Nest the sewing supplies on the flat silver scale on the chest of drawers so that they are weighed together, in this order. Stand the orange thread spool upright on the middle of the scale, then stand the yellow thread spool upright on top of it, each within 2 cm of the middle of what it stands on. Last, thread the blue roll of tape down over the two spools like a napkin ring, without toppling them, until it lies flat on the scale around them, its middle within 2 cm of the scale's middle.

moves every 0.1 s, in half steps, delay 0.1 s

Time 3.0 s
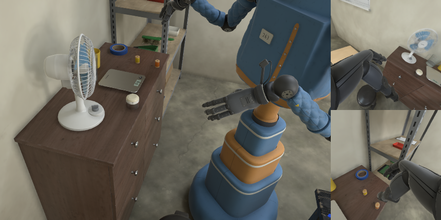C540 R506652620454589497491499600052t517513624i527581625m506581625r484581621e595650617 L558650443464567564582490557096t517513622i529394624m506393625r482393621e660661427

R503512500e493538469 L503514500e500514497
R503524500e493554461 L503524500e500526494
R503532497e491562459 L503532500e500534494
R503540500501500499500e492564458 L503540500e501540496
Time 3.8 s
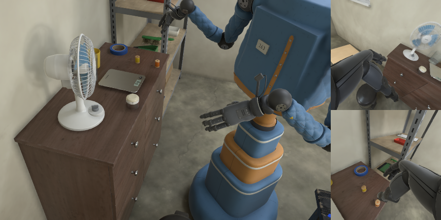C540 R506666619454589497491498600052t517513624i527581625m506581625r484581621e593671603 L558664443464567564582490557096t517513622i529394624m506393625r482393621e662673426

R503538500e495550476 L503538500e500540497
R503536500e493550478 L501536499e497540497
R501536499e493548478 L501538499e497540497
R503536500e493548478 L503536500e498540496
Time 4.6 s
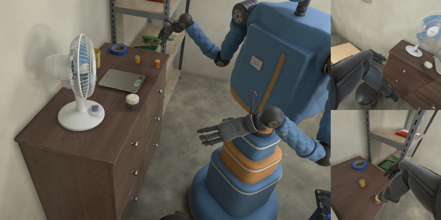C540 R506684619454589497491498600052t517513624i527581625m506581625r484581621e591692593 L558682443464567564582490557096t517513622i529394624m506393625r482393621e661691425

R503538500e490546478 L503538500e498542496
R503538500e490548478 L503538500e497542497
R503538500e490548475 L503540500e498542496
R501538499e489548474 L503540500e497542494
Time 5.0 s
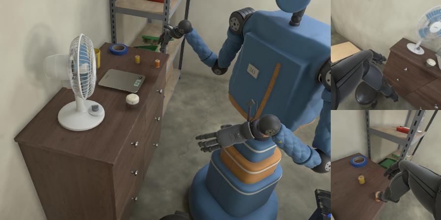C540 R506693619454589497491498600052t517513624i527581625m506581625r484581621e589703588 L558691443464567564582490557096t517513622i529394624m506393625r482393621e661701424

R503538500e489548474 L503538500e496542496
R503540500e489548471 L503538500e496542496
R501538501e484548470 L503536500e497542494
R501530501e479546470 L501532501e493542493
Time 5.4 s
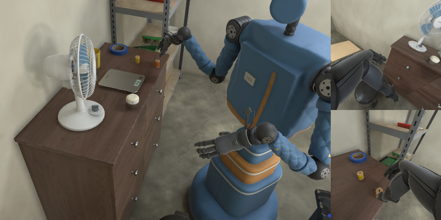C540 R506702619454589497491498600052t517513624i527581625m506581625r484581621e587714582 L558700443464567564582490557096t517513622i529394624m506393625r482393621e661710423

R503522500e473542473 L501522501e490538491
R503512500e477526471 L503512500e493522493
Re485510475 L503502500e498506496
hold
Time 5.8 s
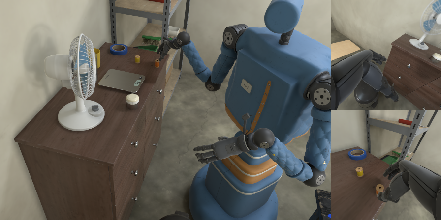C540 R506708619454589497491498600052t517513624i527581625m506581625r484581621e581722576 L558706443464567564582490557096t517513622i529394624m506393625r482393621e660718422

hold
hold
hold
R499510501t500504500i500496500m500496500r500496500
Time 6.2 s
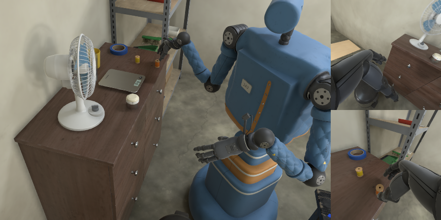C540 R506708619454589497491498600052t517513624i527581625m506581625r484581621e581722574 L558706443464567564582490557096t517513622i529394624m506393625r482393621e660717422

R494524500t500505500i500495500m500495500r500495500
R492534500499498501500t500505500i500495500m500495500r500495500
R492536500t500504500i499495500m500495500r500495500
R492532500t500504500i499494500m500495500r500495500
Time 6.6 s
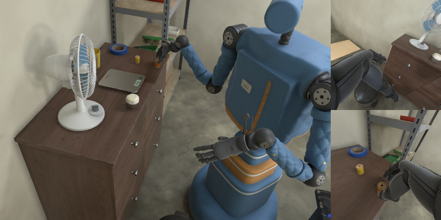C540 R505714619454589496490499600042t517517624i526576625m506576625r485576621e583723573 L558706443464567564582490557096t517513622i529394624m506393625r482393621e660717422

R493526499t500504500i499494500m500495500r500495500
R496518499501500501500t500504500i499494500m500495500r500495500
R497510500t500504500i499494500m500495500r500495500
R500504500t500505500i499494500m500495500r500495500
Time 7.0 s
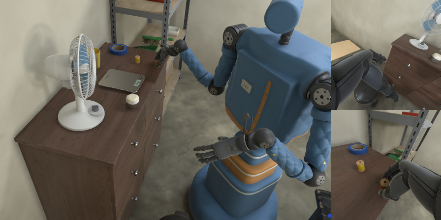C540 R503719619454589497490498600031t517522624i525569625m506570625r485570621e586723570 L558706443464567564582490557096t517513622i529394624m506393625r482393621e660717422

Rt500505500i499494500m500495500r500494500
Rt500505500i499494500m500495500r500494500
Rt500505500i499493500m500495500r501494500
Rt500505500i499493500m500495500r501494500
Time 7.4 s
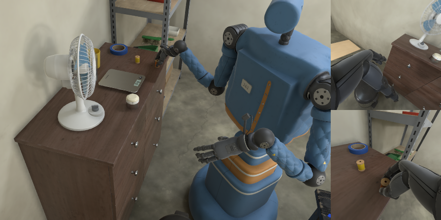C540 R503720619454589497490498600018t517527624i525561625m506563625r486563621e586723570 L558706443464567564582490557096t517513622i529394624m506393625r482393621e660717422

Rt500505500i499493500m500495500r501494500
Rt500501500i500498499m500494500r501494500
Rm500494500r501494500
Rt500501499m500494500r500495500
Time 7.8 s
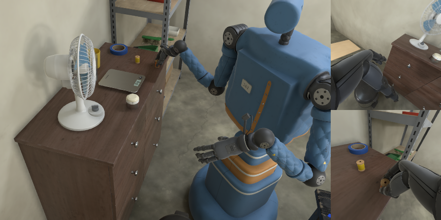C540 R503719619454589497490498600012t517528624i524557625m506557625r487556621e586723570 L558706443464567564582490557096t517513622i529394624m506393625r482393621e660717422

Rt501509498i499494499m500499499r500495499
Rt501514497i499492498m500499498
Rt501514497
Rr500499500
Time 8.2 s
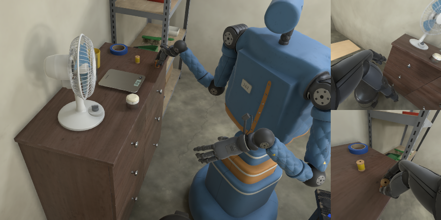C540 R503719619454589497490498600011t516529624i524556625m506557625r487550621e586723570 L558706443464567564582490557096t517513622i529394624m506393625r482393621e660717422

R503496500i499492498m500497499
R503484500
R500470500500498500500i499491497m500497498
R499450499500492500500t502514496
